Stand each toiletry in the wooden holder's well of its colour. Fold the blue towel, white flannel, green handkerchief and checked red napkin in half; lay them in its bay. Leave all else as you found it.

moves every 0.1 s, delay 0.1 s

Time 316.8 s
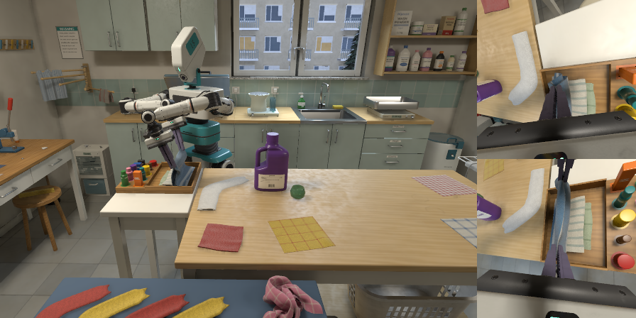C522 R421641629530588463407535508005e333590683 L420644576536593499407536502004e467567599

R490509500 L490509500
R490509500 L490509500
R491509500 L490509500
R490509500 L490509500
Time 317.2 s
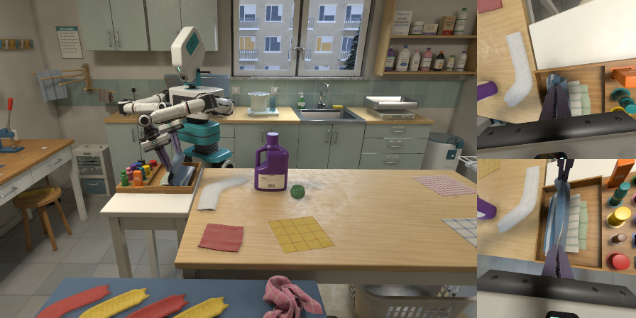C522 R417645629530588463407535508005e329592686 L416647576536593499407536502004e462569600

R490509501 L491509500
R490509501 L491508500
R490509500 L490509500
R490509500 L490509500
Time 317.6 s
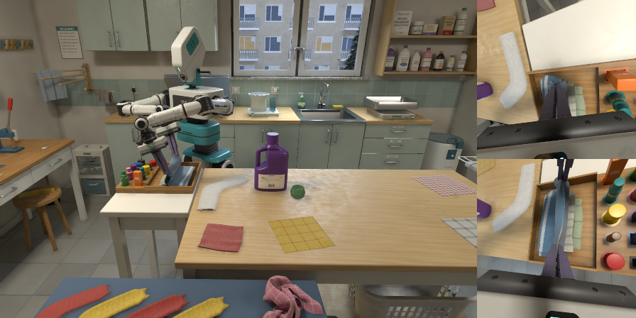C522 R412649629530588463407535508005e326595689 L412651576536593499407536502004e458572600

R490509500 L490509500
R491509500 L490509500
R491509500 L490509500
R490509500 L490509500
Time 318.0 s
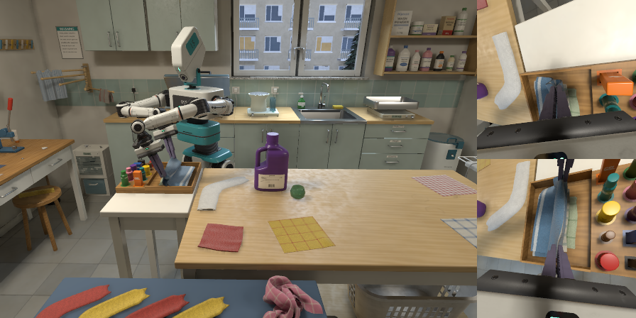C522 R408653629530588463407535508005e324597692 L407655576536593499407536502004e452575602

R490509500 L491509500
R491509500 L491509500
R491509500 L491510500
R490510500 L491509500
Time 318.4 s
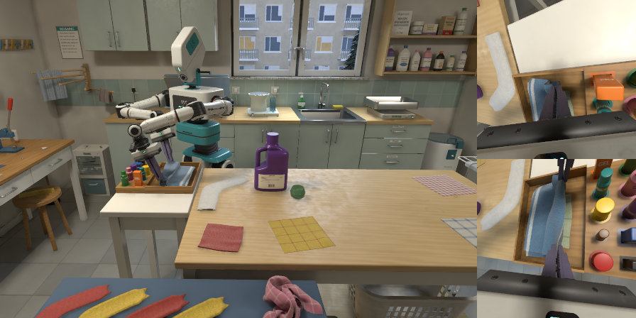C522 R404657629530588463407535508005e322599696 L403660576536593499407536502004e447579603

R491510500 L491509500
R491509500 L490510500
R491509500 L491509500
R493508500 L493508500
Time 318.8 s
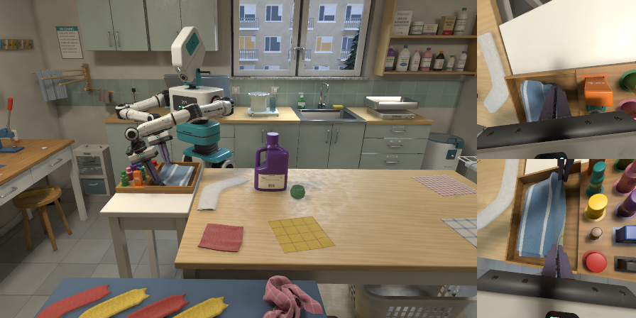C522 R399662629530588463407535508005e320601699 L399664576536593499407536502004e442583606

R495505500 L495506499499500500500
R497503500 L497503499
R499501500 L499501500
hold
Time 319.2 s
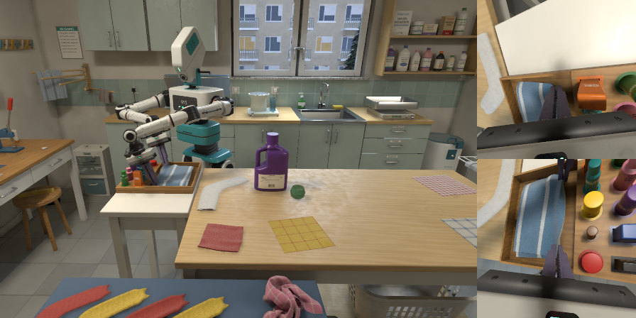C522 R398664629530588463407535508005e319603701 L397666576536593499407536501004e439585607

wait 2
R500499500500500500511 L500499500500500500512
hold
R500499501 L500499500
hold
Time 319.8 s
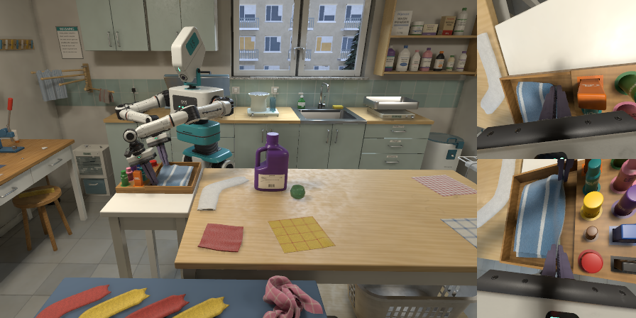C522 R398663629530588463407535508005e319602701 L397666576535593499407536501004e439585607

hold
hold
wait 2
R498500500500500501500 L498499500500500501500
R497499500500500503500 L496499500500500503500
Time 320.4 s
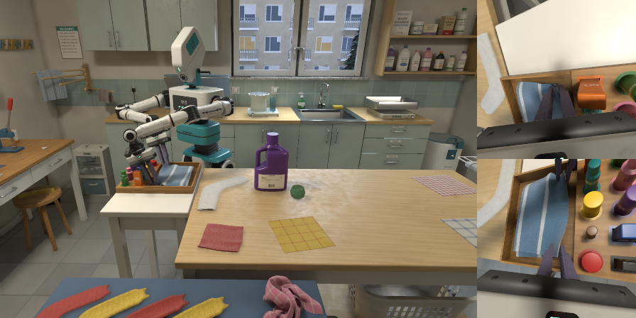C522 R398663629530588463407535508016e319602701 L397666576536593499407536501016e439585607

R496498500500500505500 L495498500500500505500
R495497499500500506500 L495498500501500506500
R494497500500500507500 L495497500501500507500
R495497500500500507500 L495496500500500507500
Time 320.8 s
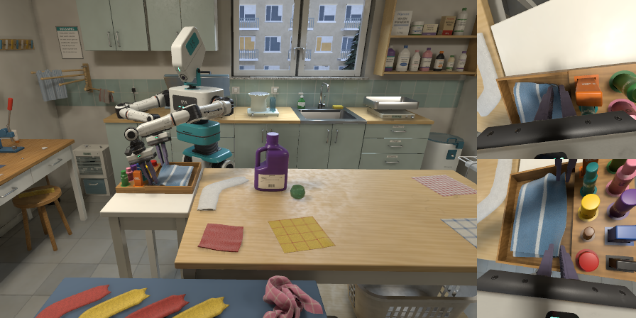C522 R396662629524590463405529508016e319600699 L395665576529596499404529502016e442583606

R496494500500500507500 L495494500500500507500
R496491500500500507500 L495491500500500507500
R497488500500500507500 L497487500500500507500
R499486500500500507500 L498485500501500507500
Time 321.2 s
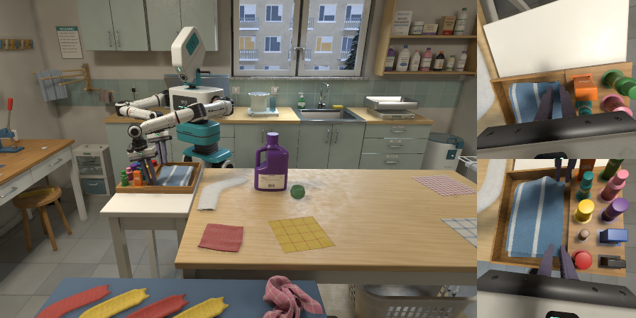C522 R394660629514592463402518508016e321596695 L392662576519598499402519502016e448580603

R500484500501500506500 L499484500501500506500e515487496
R501484500501500505500 L500484500500500505500
R502484500500500504500 L502484500500499504500
R503484500500500503500 L503484500500500503500
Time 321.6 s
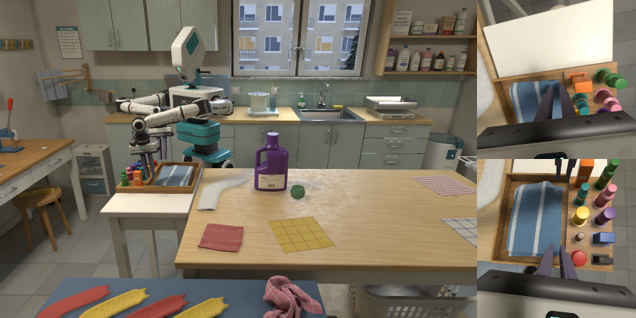C522 R393653629506593463401509508016e324590691 L392655576510600499400510502016e455575600

R503483500500500503500 L503483500500500503500
R504483500500500503500 L503483500501500503500
R504484500500500503500 L504484500501500503500
R505485500500500503500 L505485500500500503500
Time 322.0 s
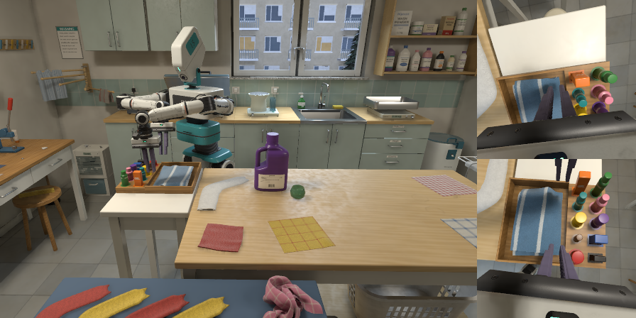C522 R395645629501593463400504508016e327584688 L393648576504600499400504501016e461571599

R507485501 L506485501
R510486501500501500500 L508486501500501500500
R511487501500502500500 L509487502
R512487501 L509487501500502500500
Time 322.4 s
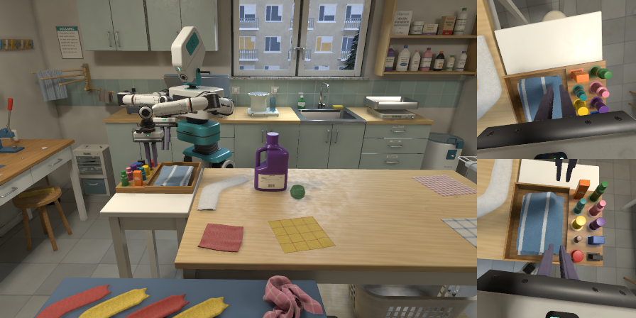C522 R398639630498593463400502509016e331579685 L396641576502600499400502502016e466568599

R512487502500501500500 L510487502
R513488502500502500500 L510488502500501500500
R512489502 L509488502501501500500
R510489501500501500500 L508489501501502500500
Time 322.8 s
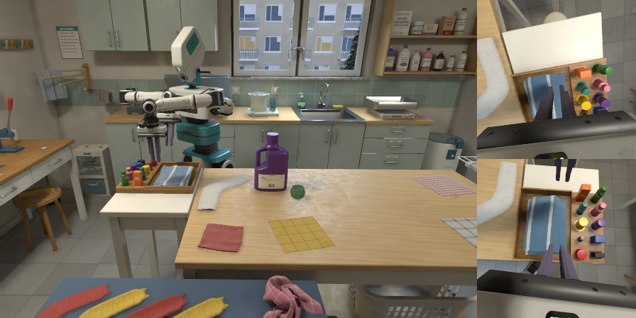C522 R403633630497593463401502511016e335576682 L400635577501600499400501504016e471565599

R508492501 L506492501
R506495501 L504495501
R502497500 L502497500
L501499500
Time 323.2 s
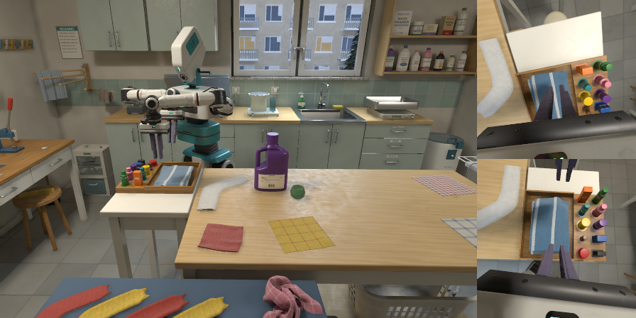C522 R407629631497593463401502512016e339573680 L403632577501600499400501506016e474563599

hold
hold
hold
B498500495
B496500486
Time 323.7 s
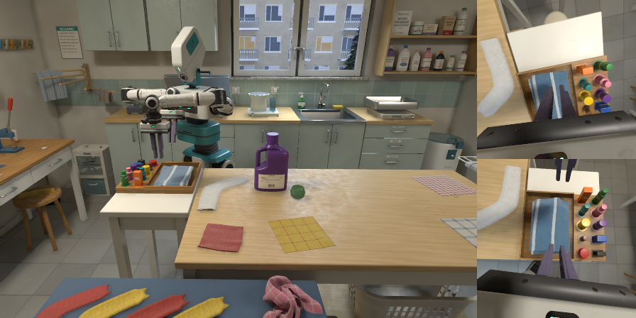C522 R407629631497593463401502512016e339573680 L403631577501600500400501506016e474563599

B493500477
L499500501 B491500468
R500500500500501500500 B488501459
L499500500 B486501451
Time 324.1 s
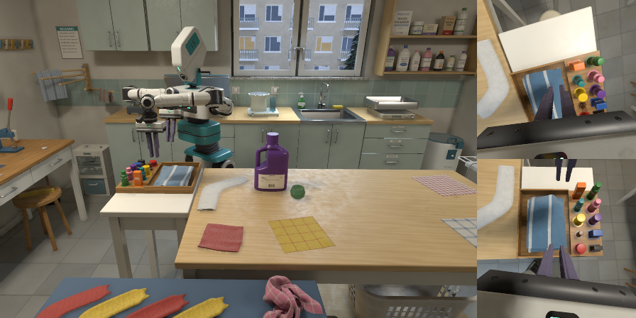C522 R403629635494593464402502519016e338573689 L396631582501600500401501513016e468563599

R500500501 B484501444
B482501438
L499500501 B480501432
R500499500 B479501428
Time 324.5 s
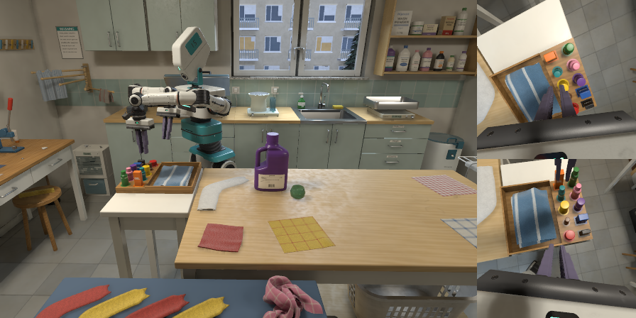C522 R394629648488593465407502536016e339573712 L378631597501600499404501529016e452563602

B478501425
B477502422
B477502421
B477502422
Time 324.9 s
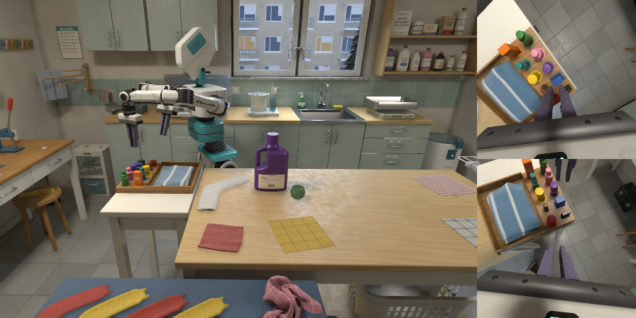C522 R386629668480593469418502557016e347573743 L358631622501600499414502551016e431563609

B478501423
B479501425
B480502429
B480502434
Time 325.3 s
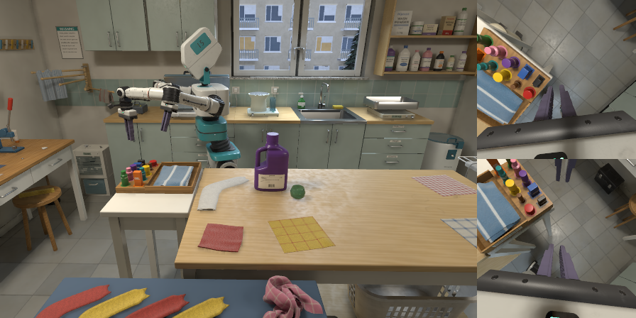C522 R382629690473593474434502575016e362573772 L344631652501600499428502570016e412563622

B482501440
B484500446
B487500453
L500500499 B489501462
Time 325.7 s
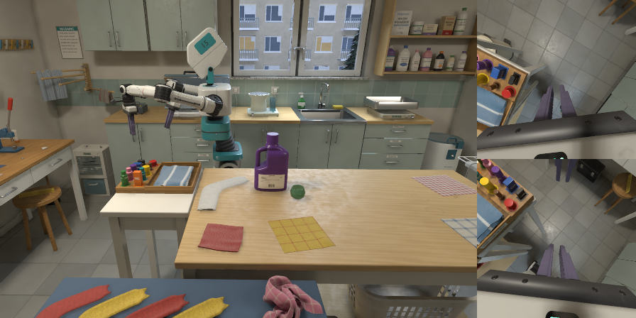C522 R383629707469593480449502586016e379573791 L339631677501600498443502582016e400563635

L500500498500500500500 B492501471
B494500479
B497500488
R500500499 L500500500 B498500497
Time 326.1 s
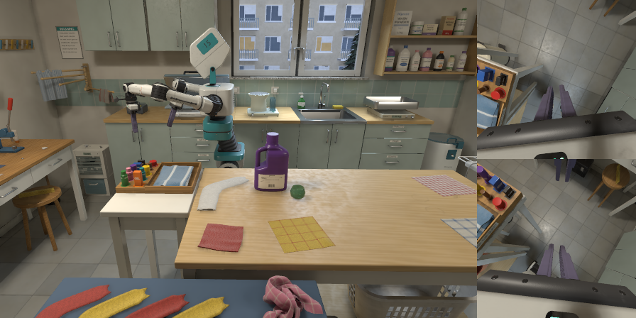C522 R385629715467593483458502591016e389573800 L338631690501600498451502587016e394563642

B497500501
B493500501
B488500500
B484500500
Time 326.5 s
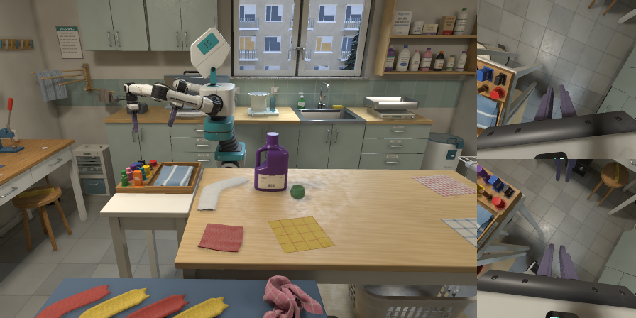C522 R386629715467593483458502591016e391573799 L339631690501600498452502588016e395563642

R501500500 B480500500
B476500500
B472500499
B469500499
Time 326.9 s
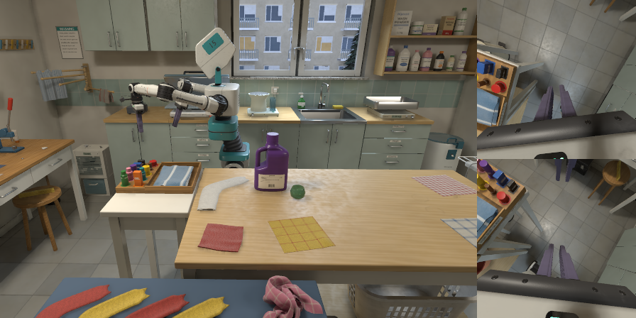C522 R395629715467593483458502591016e400573799 L348631690501600498452502588016e404563642

B466500500
B462500500
B458500500
B455500500
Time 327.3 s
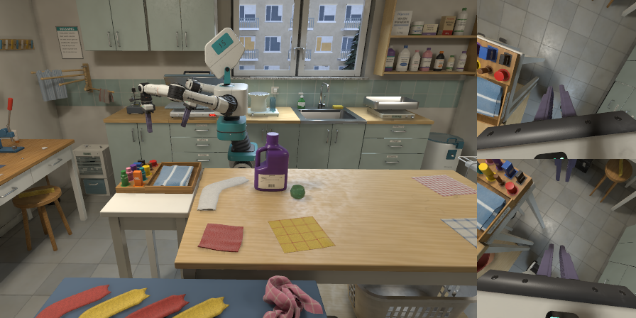C522 R410629714467593483458502591016e415573798 L363631689501600498452502588016e419563641

B452500500
B449500500
B446500500
B443500500
